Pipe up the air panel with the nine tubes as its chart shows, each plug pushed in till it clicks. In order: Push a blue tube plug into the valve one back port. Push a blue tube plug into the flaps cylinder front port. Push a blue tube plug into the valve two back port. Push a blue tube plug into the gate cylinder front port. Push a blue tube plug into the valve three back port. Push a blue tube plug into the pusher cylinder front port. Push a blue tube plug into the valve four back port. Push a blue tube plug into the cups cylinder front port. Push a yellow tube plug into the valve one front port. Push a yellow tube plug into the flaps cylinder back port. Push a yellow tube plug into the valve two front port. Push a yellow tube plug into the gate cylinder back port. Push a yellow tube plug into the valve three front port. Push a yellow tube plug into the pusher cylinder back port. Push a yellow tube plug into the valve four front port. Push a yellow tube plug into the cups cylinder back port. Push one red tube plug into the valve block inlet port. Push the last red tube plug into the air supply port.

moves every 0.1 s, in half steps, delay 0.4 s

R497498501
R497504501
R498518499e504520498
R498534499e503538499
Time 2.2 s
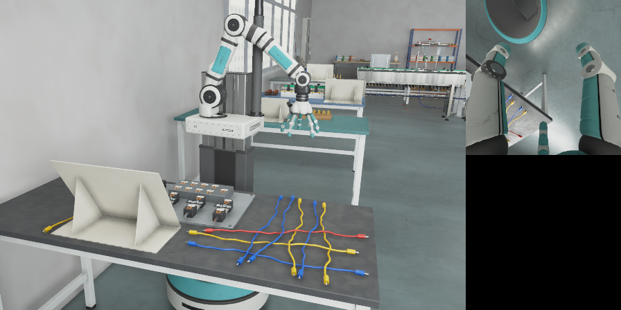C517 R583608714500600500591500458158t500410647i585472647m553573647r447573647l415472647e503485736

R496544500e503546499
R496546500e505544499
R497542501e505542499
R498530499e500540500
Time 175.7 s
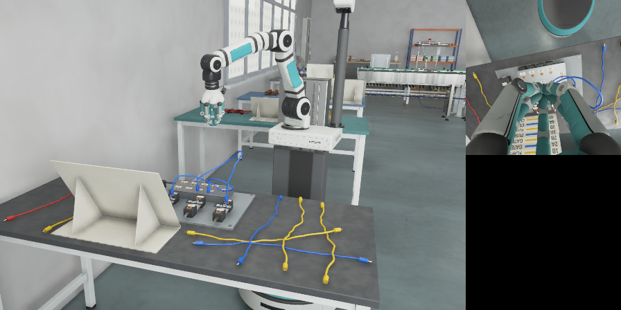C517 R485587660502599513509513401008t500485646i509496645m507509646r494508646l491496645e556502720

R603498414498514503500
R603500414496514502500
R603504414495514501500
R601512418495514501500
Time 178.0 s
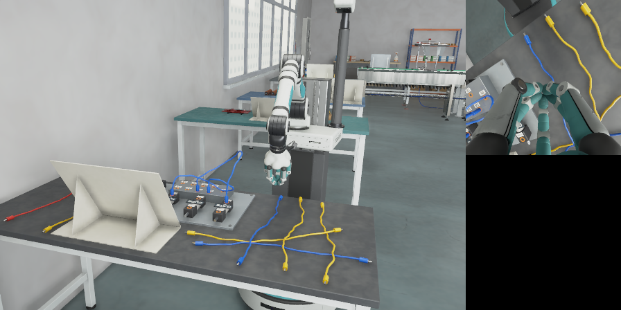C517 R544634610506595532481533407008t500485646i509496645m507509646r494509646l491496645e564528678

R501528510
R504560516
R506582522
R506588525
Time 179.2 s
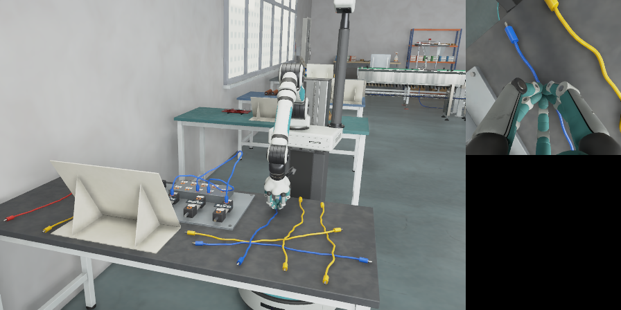C517 R546663616506594532481533407008t500485646i509496645m507509646r494508646l491496645e562537672

R521500584500508500500t500512493i485506489m489485488r510486489l515506490
R520500581502508501500t500499501i505500502m501502501r498502501l496500502
R518500573503508499500i503500501m499500500r500501500l497500501
R516500560501506498500t500503499i496502498m495494497r504495497l504503498
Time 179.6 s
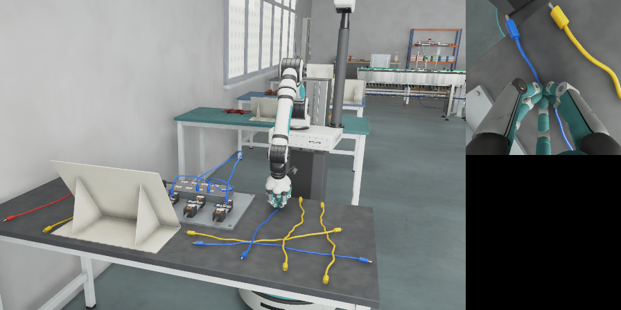C517 R549665628508595531477532408006t500487645i507497645m506508646r495507645l492496645e563532675

R508500537t500509495i488505493m492488492r507489493l512505493
Rt500510494i487505492m491487491r508488492l513506492
Rt500500501i504500502m500501501r498502502l497500502
R499500502t500501500i501501500m498499499r500499500l499501500
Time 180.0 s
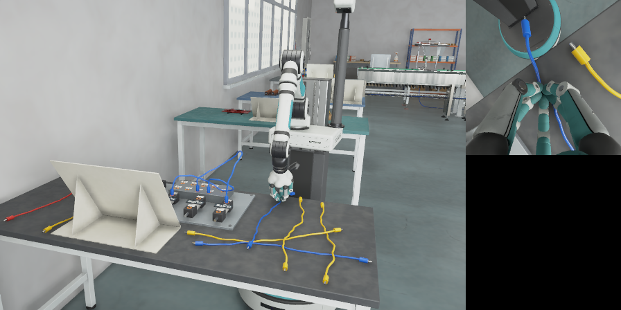C517 R554665644509595531472532410008t500485647i509496645m507509646r494509645l490496645e564523682

Rt500504498i496503497m495494496r503496497l505503497
Rt500503500i503500501m501502500r498502501l498501501
Rt500502500r498503501
Rt500499500i506499502m503505501r496506501l495500501
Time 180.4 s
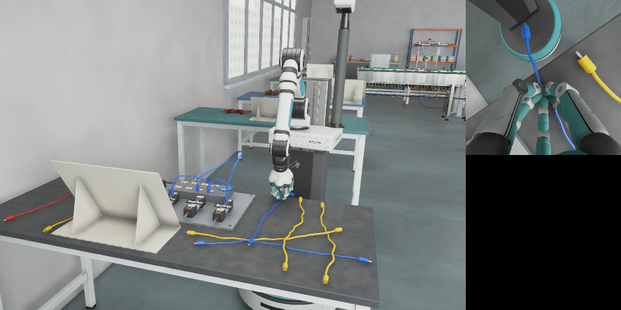C517 R554665647510595531471532410008t500485647i509496646m507508647r494508646l490495646e564521683

R499494502t500496499i508498501m505508501r494508501l493498500
R499488502t500492499i510498500m508512501r492511500l491497500
R499484502t500490500i511497500m510515500r493510500l489496500
R500480504500502500500t500489500i511497500m509512500r495508500l489497500
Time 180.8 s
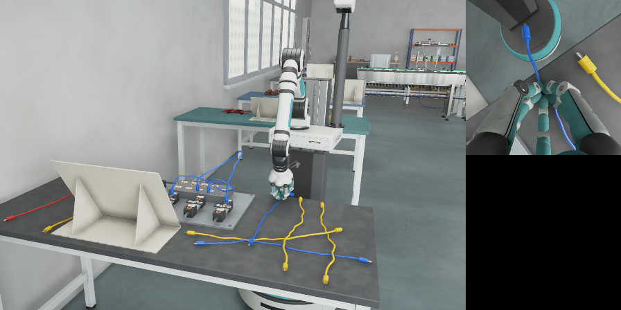C517 R554665647510595531471533410010t500486647i511496646m507509646r492510647l488496647e564522683

R503472511497504498500m504505500r497504500
R508468526492504493500t500496500m501501501
R516478551486508485500
R525494572482514480500m499499500
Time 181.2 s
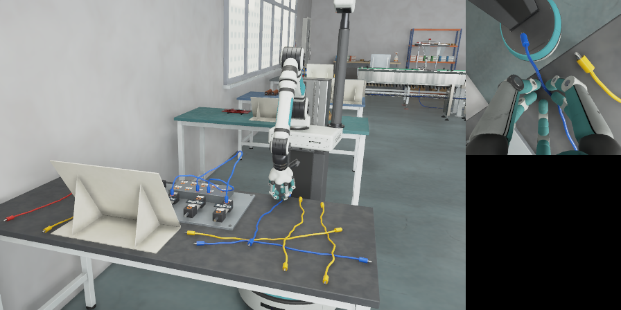C517 R555662647510595531471532410037t500475647i523493646m516523646r485521646l478493646e565520685

R525504580480516479500m499499500
R524510574482514480500
R520522558487510486500
R514530540493504492500
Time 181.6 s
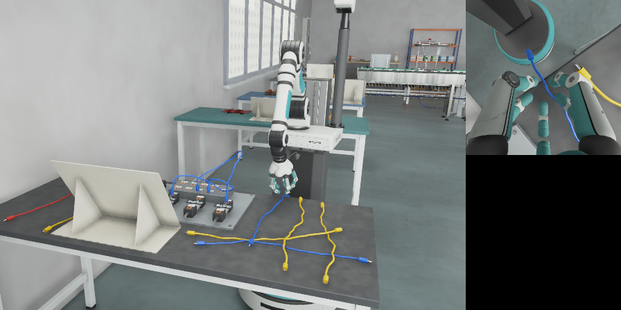C517 R559658657521596520467527409042t500471647i527491646m518524647r483523646l473492646e564512695

R507520520
hold
hold
R498498503
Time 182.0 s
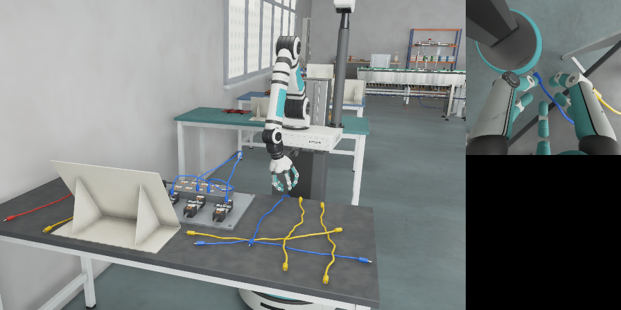C517 R563663669532594509463521409041t500471647i527491646m517523647r483523646l473492646e560510700

hold
hold
hold
R502514508490490506500
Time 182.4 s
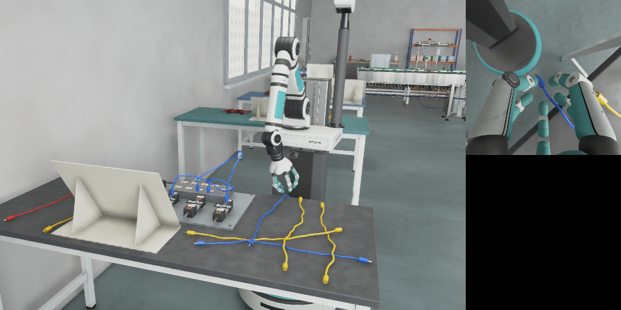C517 R564664670533594509463521409041t500471647i527491646m517523647r483523646l473492646e560510699

R503532515482482511500
R505536515486484508500
R507536508
R507536504499498502500
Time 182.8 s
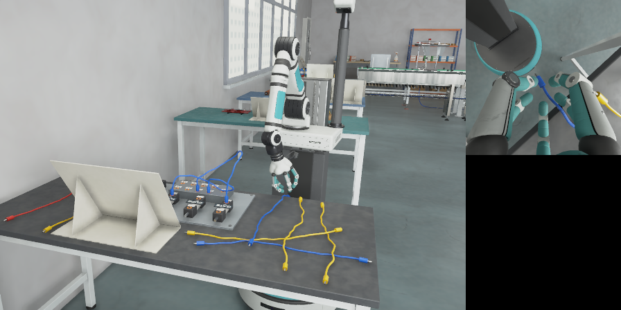C517 R564664670532594508464520409041t500471647i527491646m517523647r483523646l473492646e560510699

R507532504
R505518503
hold
hold
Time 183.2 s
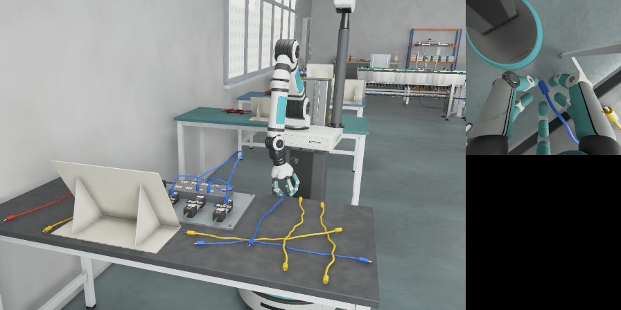C517 R565674672527596504472511405041t500471647i527491646m517523647r483523646l473492646e559515693

R499494502
R499492502
hold
hold
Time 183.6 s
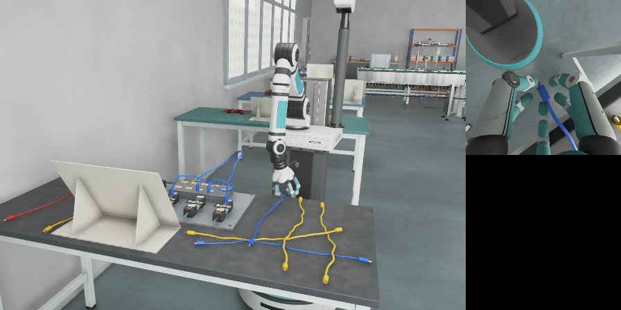C517 R566676672526596503472511405041t500471647i527491646m517523647r483523646l473492646e558516691

hold
Rt500504500i497501500m498497500r502497500l503501500
Rt500505500i496501500m497496500r503496500l504501500
Rt500505500i496501500m497496500l504501500
Rt500505500i495501500m497496500r503496500l505501500
Rt500505500i495501500m497496500r503496500l505501500
